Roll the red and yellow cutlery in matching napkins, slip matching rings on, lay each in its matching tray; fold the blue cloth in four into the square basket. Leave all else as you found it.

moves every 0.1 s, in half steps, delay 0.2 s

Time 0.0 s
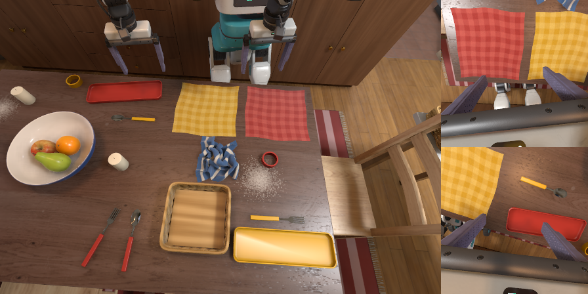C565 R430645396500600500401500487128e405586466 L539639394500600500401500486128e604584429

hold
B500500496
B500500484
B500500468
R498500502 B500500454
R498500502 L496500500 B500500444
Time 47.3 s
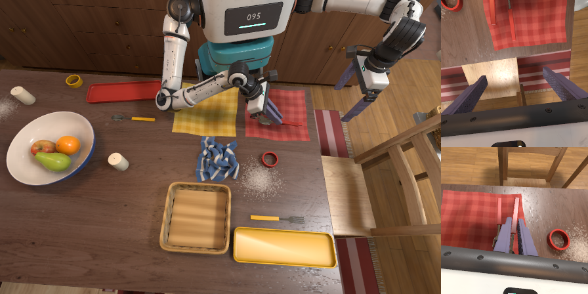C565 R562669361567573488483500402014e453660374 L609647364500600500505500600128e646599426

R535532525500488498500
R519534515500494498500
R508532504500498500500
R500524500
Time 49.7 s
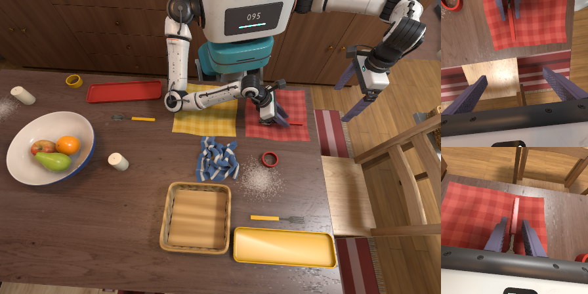C565 R573684368568573497495500400034e459666378 L609647364500600500505500600128e646599426

hold
R498492500
R496482500
R492468498500500502500 L498502498
R488458496500500504500 L496502496500500500488
R484458489500500510500 L490506490
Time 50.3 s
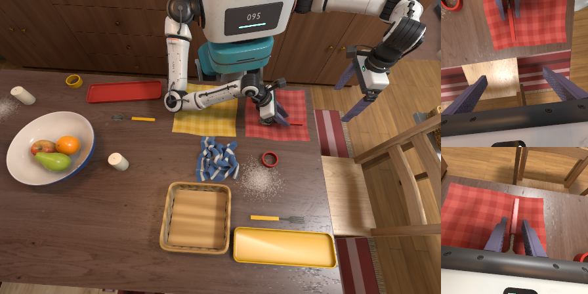C565 R572682368568573497495500400034e459665377 L609647364500600500505500600128e646599426

R479466481501500516497 L485510483500500500474
R475474473501500522500 L479512477
R473480471501500526500 L473512471500500500479
R471484469501500528500 L473514471
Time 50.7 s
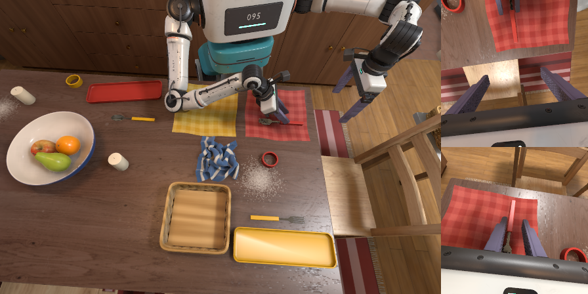C565 R569673366562578497495500400034e462659372 L607648362500600500505500600107e645600424

R469486467503500528500 L473516471498500500485
R469486467503500528500 L473516469
R469484467501500530497e523438475 L471514469500500500486e475496473
R471484467501500530500e519426475 L471514471
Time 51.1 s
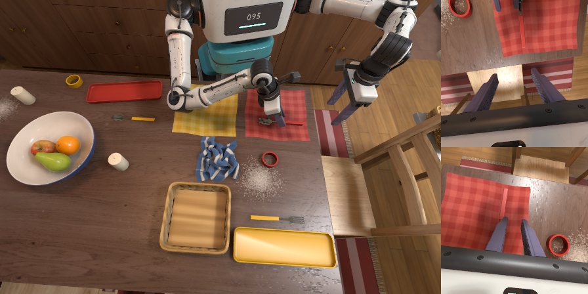C565 R562669359545589498495500400031e468648365 L601651355500600500504500600071e640600417

R471482467501500528500e517428481 L473514471498500500485
R469482467501500528500e515426485 L473516469
R469482469501500528500e520428489 L473516471500500500488
R471482471501500526500e520440495 L475514473
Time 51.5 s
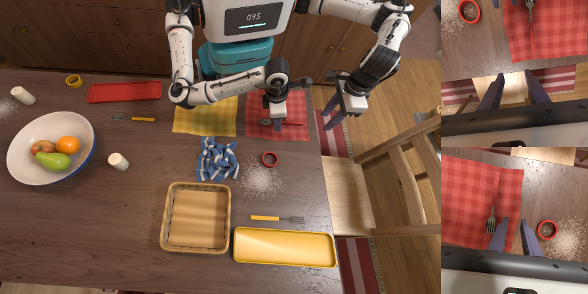C565 R556665351524597499495500400028e472633361 L595655349500600500505500600042e635600411

R475484475499500522497e516448499 L479512477500500500496
R483490481499500516497e512458498 L485508483
R490494490500500510500e510472500 L490504490498500500500
R496498494500500504497e504488500
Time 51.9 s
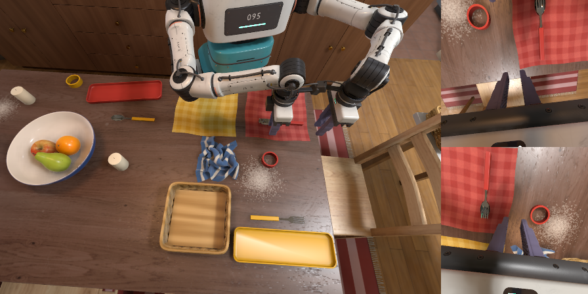C565 R549661345504600500495500400028e477619359 L590658343500600501504499600026e628601405

hold
L500502500
hold
hold
